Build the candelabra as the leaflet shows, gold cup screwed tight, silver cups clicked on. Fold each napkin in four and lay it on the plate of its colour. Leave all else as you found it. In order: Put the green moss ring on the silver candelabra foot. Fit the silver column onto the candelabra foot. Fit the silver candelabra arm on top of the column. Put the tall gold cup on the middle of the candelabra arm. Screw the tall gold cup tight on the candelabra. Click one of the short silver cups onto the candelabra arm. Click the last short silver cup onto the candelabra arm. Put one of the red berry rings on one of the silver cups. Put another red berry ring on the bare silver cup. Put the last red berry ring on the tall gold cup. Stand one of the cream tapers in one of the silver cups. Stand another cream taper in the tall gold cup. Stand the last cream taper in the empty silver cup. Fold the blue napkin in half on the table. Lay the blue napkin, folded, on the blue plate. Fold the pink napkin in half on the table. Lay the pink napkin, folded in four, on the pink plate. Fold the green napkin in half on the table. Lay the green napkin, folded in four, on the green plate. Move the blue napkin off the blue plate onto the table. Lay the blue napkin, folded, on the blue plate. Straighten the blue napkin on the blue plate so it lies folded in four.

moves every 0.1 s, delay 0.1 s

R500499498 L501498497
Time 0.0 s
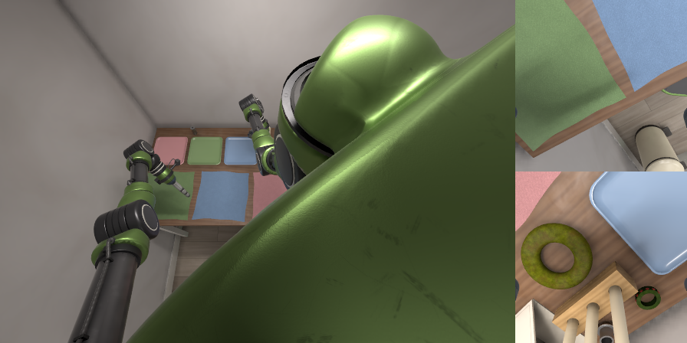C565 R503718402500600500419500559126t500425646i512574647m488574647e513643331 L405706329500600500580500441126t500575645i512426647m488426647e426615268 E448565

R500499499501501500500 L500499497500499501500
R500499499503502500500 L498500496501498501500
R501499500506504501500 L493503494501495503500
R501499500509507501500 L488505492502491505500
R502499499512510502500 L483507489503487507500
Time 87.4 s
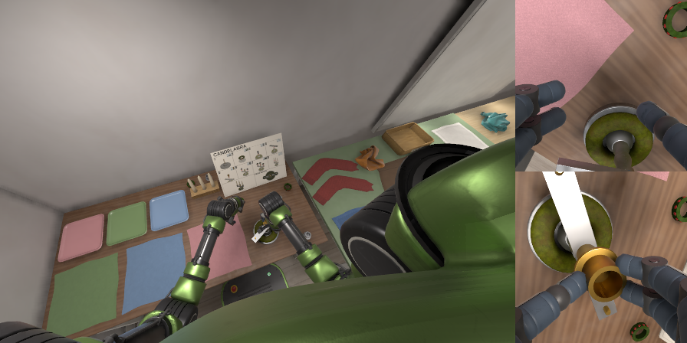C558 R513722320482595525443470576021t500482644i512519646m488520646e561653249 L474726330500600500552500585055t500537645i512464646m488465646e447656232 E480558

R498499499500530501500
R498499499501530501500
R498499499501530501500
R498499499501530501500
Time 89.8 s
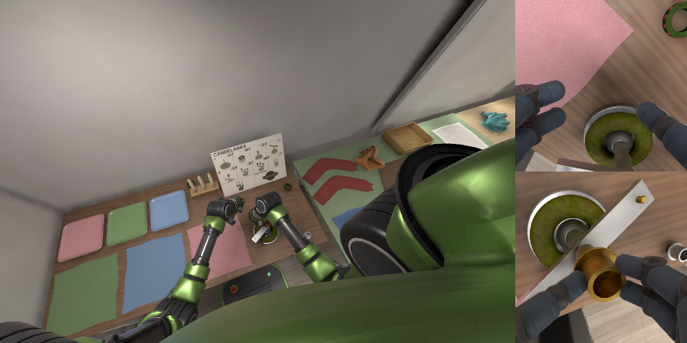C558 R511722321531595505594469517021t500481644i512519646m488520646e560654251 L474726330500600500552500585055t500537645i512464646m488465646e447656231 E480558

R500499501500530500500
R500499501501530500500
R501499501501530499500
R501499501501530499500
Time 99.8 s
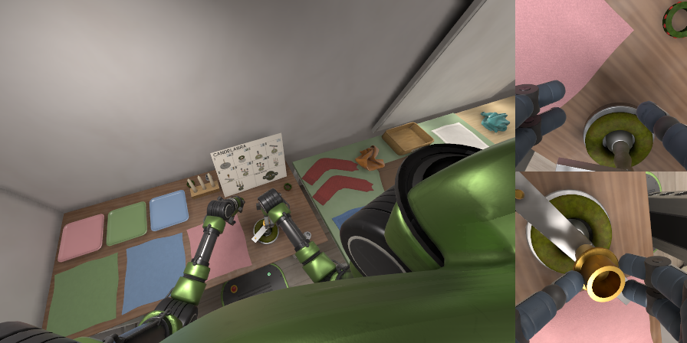C558 R512722322507595470521469407027t500478646i512522646m488523646e559654251 L474726330500600500552500585055t500537645i512464646m488465646e447656232 E480558

Rm500496500
Rt500509496i500495498m500495498
Rt500519493i500489496m500489496
Rt500519492i500488495m500488495
Rt500517494i500489496m500489497
Ri500488496m500488496
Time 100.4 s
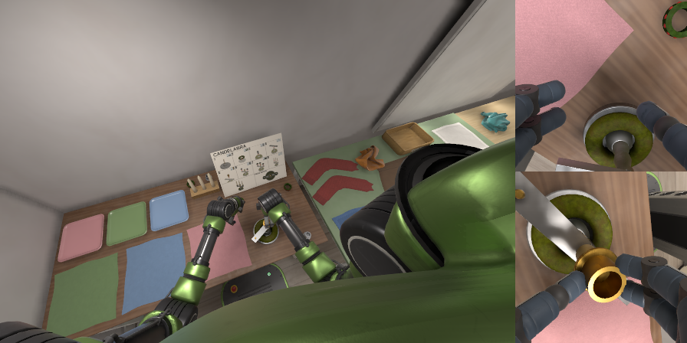C558 R512722322507595470522469407022t500481645i512519646m488521646e559654251 L474726330500600500552500585055t500537645i512464646m488465646e447656232 E480558

R500499498500501500500i500487496m500487496
R500499498500503500500t500517493i500487495
R500499498500507500500m500486495
R501499499500511500500t500520492i500485495m500485495
R501499499500516499500t500522491i500483494m500483494
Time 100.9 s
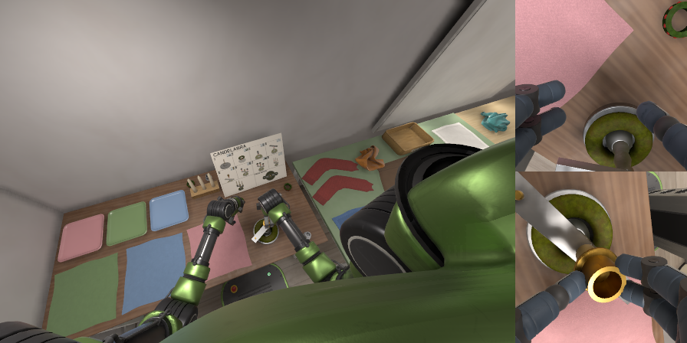C558 R512722322506595470519469407022t500481645i512519646m488521646e559654251 L474726330500600500552500585055t500537645i512464646m488465646e447656231 E480558

R501499499500522499500
R502499498500526500500
R502499498500528500500
R502499498500529500500
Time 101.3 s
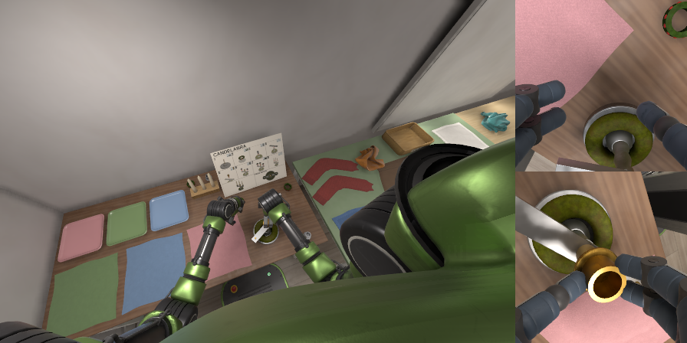C558 R512722322499595469498469405022t500481645i512519646m488521646e559654251 L474726330500600500552500585055t500537645i512464646m488465646e447656231 E480558

R502499498500530500500
R502499498500530500500
R502499498500530500500
R501499498499529500500
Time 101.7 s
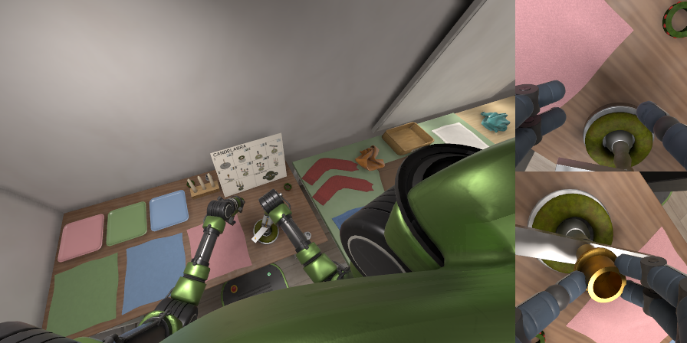C558 R512722322490595471471469409022t500481645i512519646m488521646e560654250 L474726330500600500552500585055t500537645i512464646m488465646e447656231 E480558

R501499498499529500500
R501499498499530500500
R501499498500530499500
R501499498500530499500
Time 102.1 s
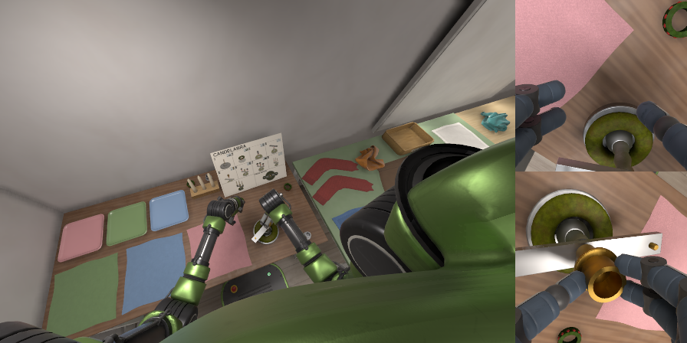C558 R513722322480595476440469427022t500481645i512519646m488521646e560654250 L474726330500600500552500585055t500537645i512464646m488465646e447656231 E480558

R501499497500529500500
R501499497500529500500
R501499497500529500500
R501499497499530500500
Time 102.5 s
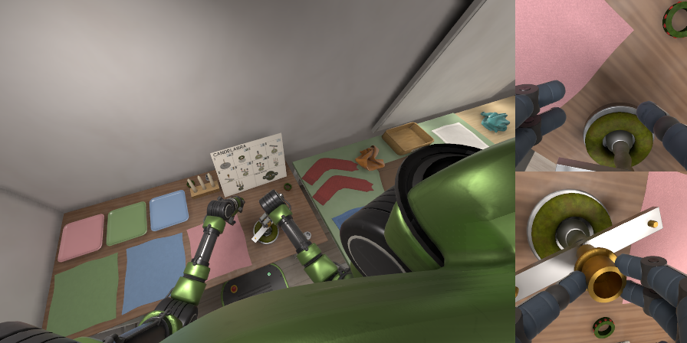C558 R513722322474595485419469451022t500481645i512519646m488521646e560654250 L474726330500600500552500585055t500537645i512464646m488465646e447656232 E480558

R501499497499530500500
R500499498500530500500
R500499498500529500500
R500499497500529500500
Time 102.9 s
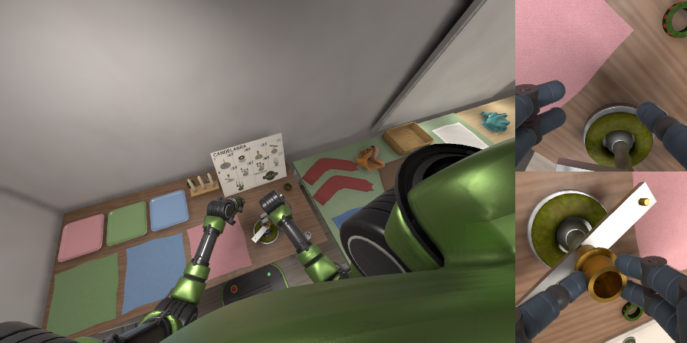C558 R513723321470595494407470481022t500481645i512519646m488521646e560654249 L474726330500600500552500585055t500537645i512464646m488465646e447656232 E480558

R500499497500529501500
R500499497500530501500
R500499498500530501500
R500499498500530500500
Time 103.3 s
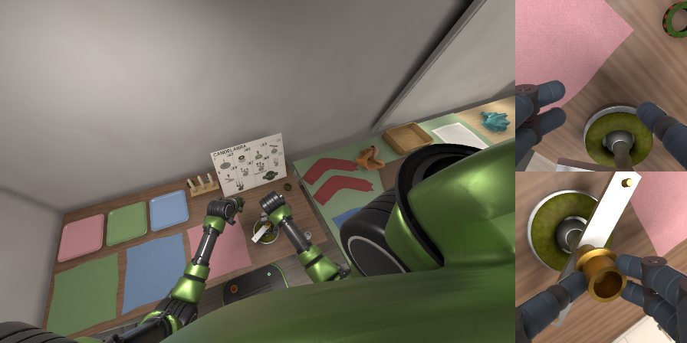C558 R513723321470595505406469512022t500481645i512519646m488521646e561654249 L474726330500600500552500585055t500537645i512464646m488465646e447656232 E480558

R499499498500529500500
R499499498500529500500
R499499498500530501500t500520492i500482493
R499499498500530501500
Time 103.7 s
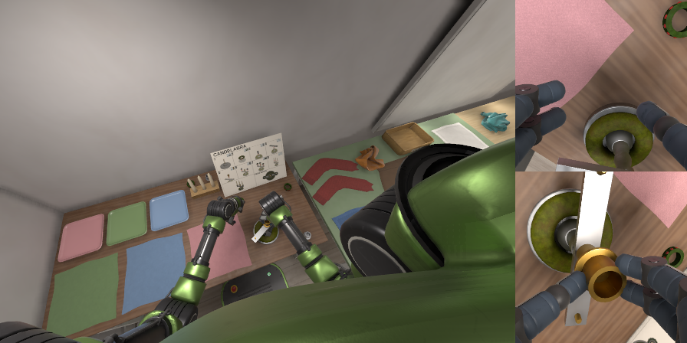C558 R513723321473595514415469543021t500482645i512519646m488521646e561653249 L474726330500600500552500585055t500537645i512464646m488465646e447656232 E480558

R499499498500530501500
R499499498500529500500
R499499498500529500500
R499499498500530500500
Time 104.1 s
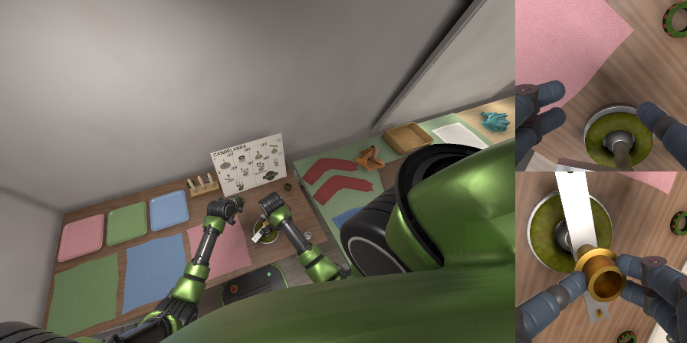C558 R513723320479595523434469569022t500481645i512519646m488521646e561653249 L474726330500600500552500585055t500537645i512464646m488465646e447656232 E480558

R499499498500530501500
R499499499500530501500
R499499499500530501500
R499499499500530500500
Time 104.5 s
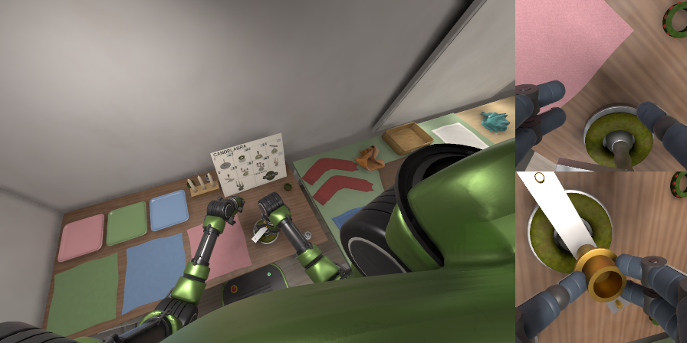C558 R512723320488595528461469587022t500481645i512519646m488521646e561653249 L474726330500600500552500585055t500537645i512464646m488465646e447656232 E480558

R499499499500530500500
R499499499500530500500
R499499499501529501500
R499499499501529501500
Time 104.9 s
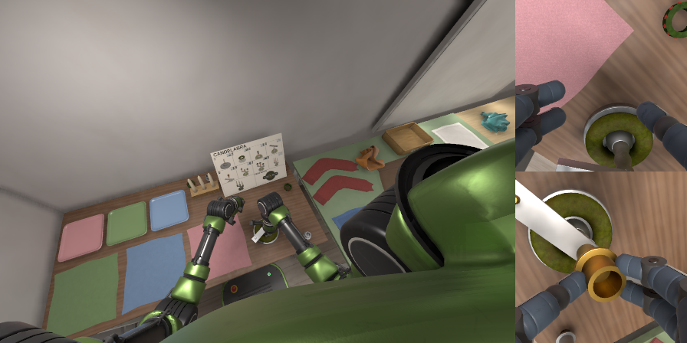C558 R512723320498595530492470595021t500481645i512519646m488520646e561654250 L474726330500600500552500585055t500537645i512464646m488465646e447656232 E480558

R499499499501530501500
R499499499500530500500
R499499500500530500500
R499499500500530500500
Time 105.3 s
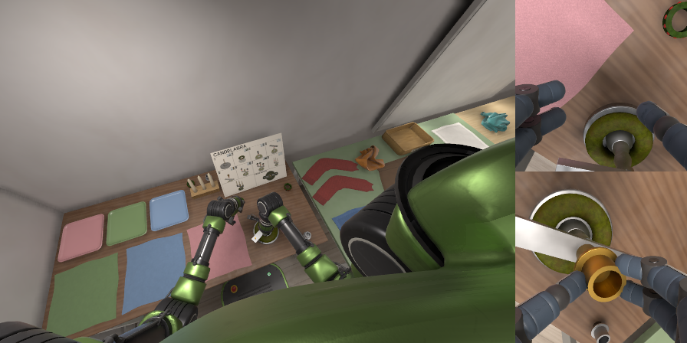C558 R512723320508595529524469592021t500481645i512519646m488520646e561654250 L474726330500600500552500585055t500537645i512464646m488465646e447656232 E480558

R499499500501530500500
R499499500501530500500
R499499500501529500500
R499499500501529500500
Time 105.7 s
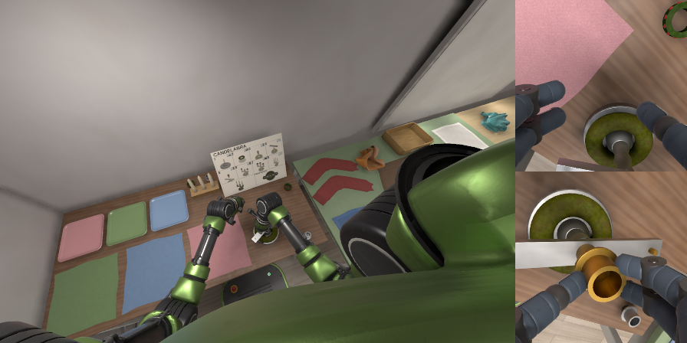C558 R511723320518595525553469579022t500481645i512519646m488520646e561654250 L474726330500600500552500585055t500537645i512464646m488465646e447656232 E480558

R500499500501530500500
R500499500501530500500
R500499500501530500500
R500499500501530500500
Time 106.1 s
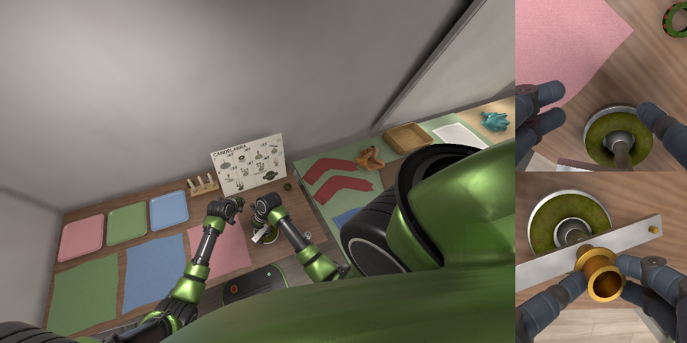C558 R511723320525595518576469557022t500481645i512519646m488520646e561654251 L474726330500600500552500585055t500537645i512464646m488465646e447656231 E480558

R500499501500530500500
R500499501500529500500t500520492i500482492m500482493
R500499501501529500500
R500499500501530500500
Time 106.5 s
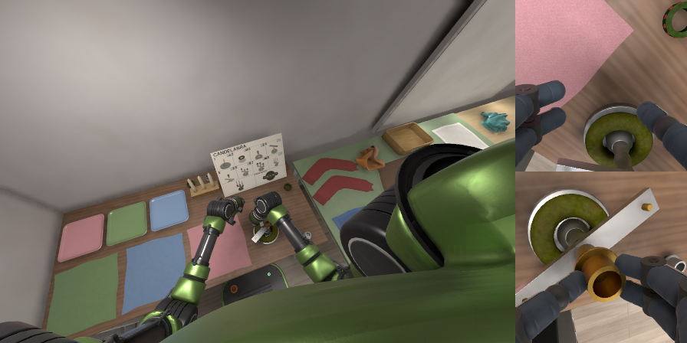C558 R511723321529595510589470533022t500481645i512519646m488520646e560654251 L474726330500600500552500585055t500537645i512464646m488465646e447656231 E480558

R500499500501530499500
R501499500500530499500
R501499501500529499500
R501499501501529500500
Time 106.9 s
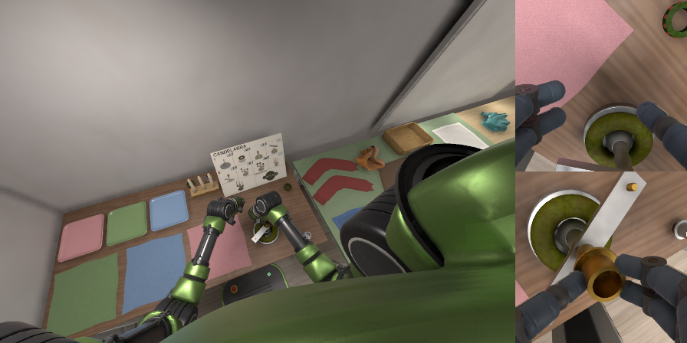C558 R511723321531595498595469497021t500481645i512519646m488520646e560654251 L474726330500600500552500585055t500537645i512464646m488465646e447656231 E480558

R501499500501530500500
R501499500501530499500
R501499500500529499500
R501499500500526499500
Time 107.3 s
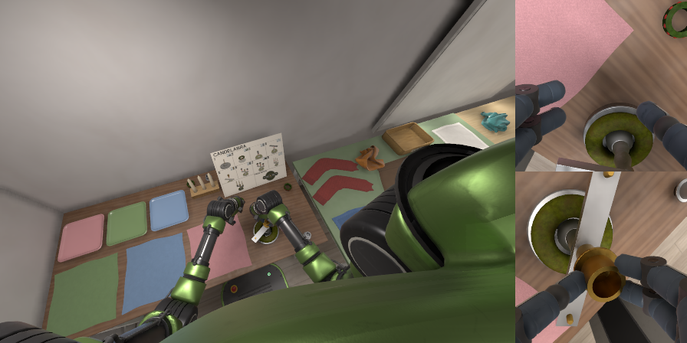C558 R511723321528595489589470466021t500481645i512519646m488520646e560654251 L474726330500600500552500585055t500537645i512464646m488465646e447656231 E480558

R501499500500523499500
R501499500500518499500
R500499499500513499500
R500499499500508500500
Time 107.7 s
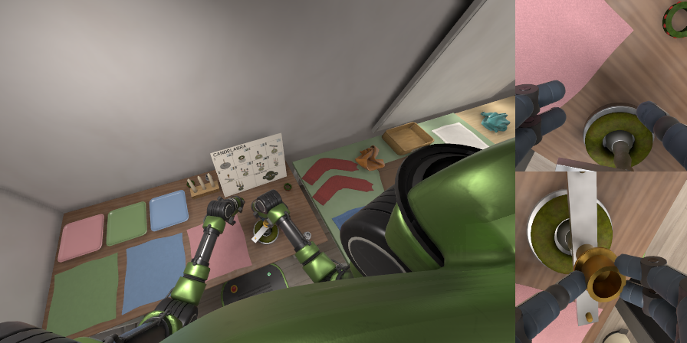C558 R511723322524595481576469443021t500481645i512519646m488520646e559654251 L474726330500600500552500585055t500537645i512464646m488465646e447656231 E480558

hold
hold
R500499499500501499500
hold
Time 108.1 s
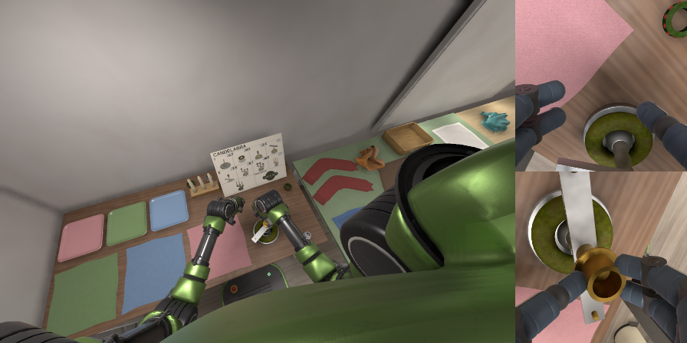C558 R511723322522595480572470438021t500481645i512519646m488520646e559654251 L474726330500600500552500585055t500537645i512464646m488465646e447656231 E480558

R500499499500500499500
Rt500515495i500486495m500487495
Rt500505499i500495499m500495499
Rt500499500i500501500m500501500
Rt500498500i500502500m500502500
Rt500497500i500503500m500503500
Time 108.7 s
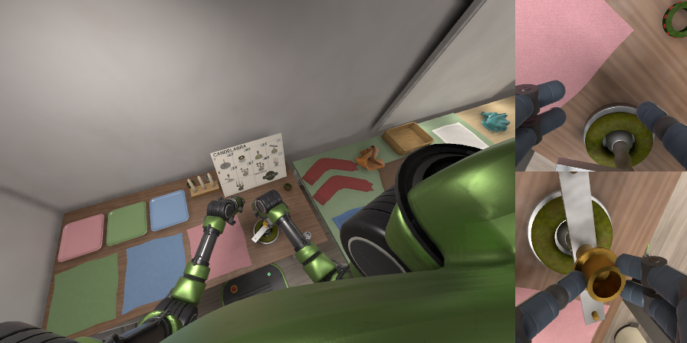C558 R511723322523595480572469438025t500479645i512520647m488522646e559654251 L474726330500600500552500585055t500537645i512464646m488465646e447656232 E480558

Rt500496500i500504500m500504500
Rt500490500i500509500m500509500
Rt500492500m500506500
hold
Ri500502500
